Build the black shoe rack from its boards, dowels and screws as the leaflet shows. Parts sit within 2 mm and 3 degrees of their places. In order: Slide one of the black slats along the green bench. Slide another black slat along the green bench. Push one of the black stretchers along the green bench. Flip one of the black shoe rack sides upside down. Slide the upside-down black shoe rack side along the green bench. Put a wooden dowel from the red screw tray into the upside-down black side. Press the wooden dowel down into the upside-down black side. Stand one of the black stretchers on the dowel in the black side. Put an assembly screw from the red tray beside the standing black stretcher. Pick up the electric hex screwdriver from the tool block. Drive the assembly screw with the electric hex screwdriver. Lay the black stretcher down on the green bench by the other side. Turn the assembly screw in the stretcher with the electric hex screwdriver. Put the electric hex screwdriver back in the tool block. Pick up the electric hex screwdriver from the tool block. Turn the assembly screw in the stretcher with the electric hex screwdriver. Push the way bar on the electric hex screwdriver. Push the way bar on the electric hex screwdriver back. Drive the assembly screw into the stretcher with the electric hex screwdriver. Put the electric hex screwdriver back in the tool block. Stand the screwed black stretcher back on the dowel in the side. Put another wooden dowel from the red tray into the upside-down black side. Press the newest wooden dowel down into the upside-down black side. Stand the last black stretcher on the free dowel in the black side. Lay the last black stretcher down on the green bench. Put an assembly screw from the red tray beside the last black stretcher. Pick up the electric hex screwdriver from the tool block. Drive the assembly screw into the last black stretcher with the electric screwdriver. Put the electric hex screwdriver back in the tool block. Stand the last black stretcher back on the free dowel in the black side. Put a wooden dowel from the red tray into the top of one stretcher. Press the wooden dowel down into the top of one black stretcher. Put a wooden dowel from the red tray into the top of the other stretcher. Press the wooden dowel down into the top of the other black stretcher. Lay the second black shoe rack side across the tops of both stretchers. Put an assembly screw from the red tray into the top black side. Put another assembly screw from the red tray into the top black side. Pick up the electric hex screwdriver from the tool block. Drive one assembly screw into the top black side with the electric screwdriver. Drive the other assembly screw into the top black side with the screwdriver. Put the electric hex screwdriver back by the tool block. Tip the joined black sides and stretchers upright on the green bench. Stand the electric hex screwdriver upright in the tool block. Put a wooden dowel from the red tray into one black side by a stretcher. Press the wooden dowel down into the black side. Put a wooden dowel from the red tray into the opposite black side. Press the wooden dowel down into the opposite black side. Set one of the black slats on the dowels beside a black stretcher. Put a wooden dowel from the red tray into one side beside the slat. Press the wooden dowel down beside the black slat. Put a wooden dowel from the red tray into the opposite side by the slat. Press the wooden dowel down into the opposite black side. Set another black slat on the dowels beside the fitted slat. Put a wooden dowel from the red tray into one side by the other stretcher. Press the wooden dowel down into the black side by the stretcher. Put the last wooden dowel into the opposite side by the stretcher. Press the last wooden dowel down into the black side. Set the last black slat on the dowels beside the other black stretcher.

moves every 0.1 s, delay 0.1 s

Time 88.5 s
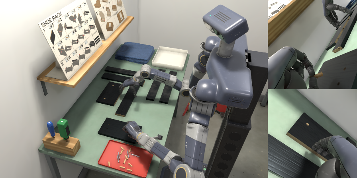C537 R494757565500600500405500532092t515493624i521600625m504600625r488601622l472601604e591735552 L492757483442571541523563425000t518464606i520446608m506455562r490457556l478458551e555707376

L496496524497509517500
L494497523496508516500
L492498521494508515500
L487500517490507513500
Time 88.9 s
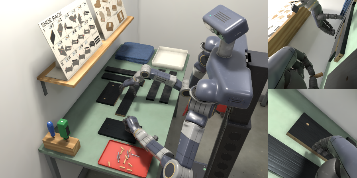C537 R494758565500600500405500532092t515493624i521600625m504600625r488601622l472601604e591735552 L489755494432557546497561421000t518464606i520446608m506455562r490457556l478458551e545709382

L483503514487505512500
L480504511485504510500
L479505508484504509500
L478506507484503508500
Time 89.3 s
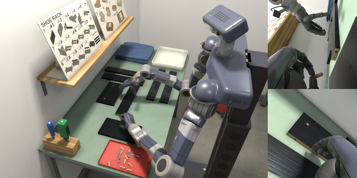C537 R494758565500600500405500532092t515493624i521600625m504600625r488601622l472601604e591735552 L481756500426552542480543412000t518464606i520446608m506455562r490457556l478458551e538710388

L479506508484503508500
L480506508485503508500
L481505507486502508500
L483504506487502507500
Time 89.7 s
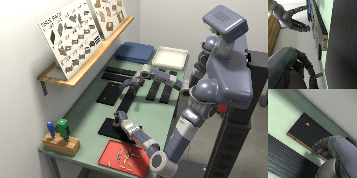C537 R494758565500600500405500532092t515493624i521600625m504600625r488601622l472601604e591735552 L471759504422552534471518406000t518464606i520446608m506455562r490457556l478458551e533712395

L487504504489502505500e494505514
L490503503492501504500
L494501503495501503500
L498500501
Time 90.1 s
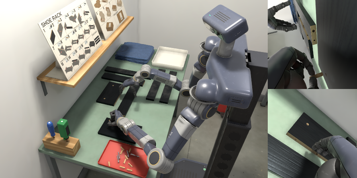C537 R494758565500600500405500532092t515493624i521600625m504600625r488601622l472601604e591735552 L464761506418550527468499405000t518464606i520446608m506455562r490457556l478458551e531715401

hold
hold
L501499500
hold
L500501500500500501500
